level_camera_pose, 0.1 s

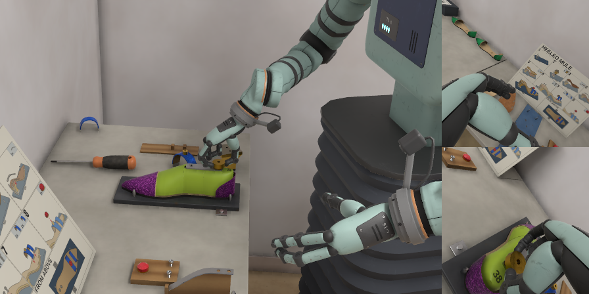R 26 690 1192, 0 100 -1, -97 0 -23, 14, tips 10 21 91, 14 56 92, 5 38 53. L 127 456 660, -58 36 73, 67 -31 68, 81, tips 13 10 103, 18 -89 104, 3 -89 105. Base. Camera 769, 2 47 88, 100 -5 0
R506672548500600499403500477014t500500500i500500500m500500500 L532614415442536573567469568081t500500500i500500500m500500500 B500500500

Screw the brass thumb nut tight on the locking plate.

R506673548500600500400500490000t507513495i502487493 L532614415442536573567470568081
